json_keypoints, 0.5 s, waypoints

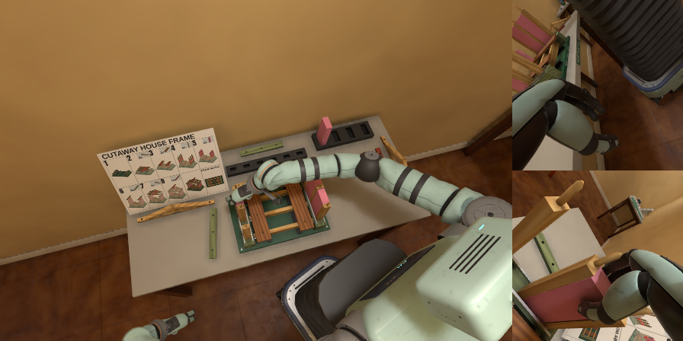R 527 161 204, 20 1 -98, 25 97 6, 24, tips 14 22 104, 18 59 106, 2 57 106. L 320 534 64, 0 0 -100, 3 100 0, 31, tips 13 -17 105, 18 -61 106, 4 -61 105. Base. Camera 208 296 1175, 35 -23 -91, -58 -81 -2
{"right": {"points": [502.4, 159.9, 321.9, 521.2, 139.4, 203.2, 532.3, 181.7, 205.7], "thumb": [13.6, 21.9, 104.2], "index": [18.0, 59.1, 106.1], "middle": [2.3, 57.4, 105.6]}, "left": {"points": [320.0, 534.2, 184.1, 320.3, 559.5, 64.1, 318.9, 508.3, 64.2], "thumb": [12.8, -17.4, 104.8], "index": [17.8, -61.4, 105.6], "middle": [3.7, -60.9, 105.4]}, "base": [0.0, 0.0, 0.000]}

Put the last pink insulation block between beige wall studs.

{"right": {"points": [502.9, 158.8, 351.8, 519.5, 129.8, 232.5, 534.9, 189.2, 236.1], "thumb": [12.5, 12.3, 104.1], "index": [18.0, 67.7, 105.0], "middle": [3.3, 66.1, 104.6]}, "left": {"points": [320.0, 533.1, 184.7, 320.3, 558.6, 64.7, 318.9, 507.3, 64.8], "thumb": [13.0, -17.4, 104.8], "index": [18.6, -61.6, 105.6], "middle": [3.7, -61.1, 105.2]}}
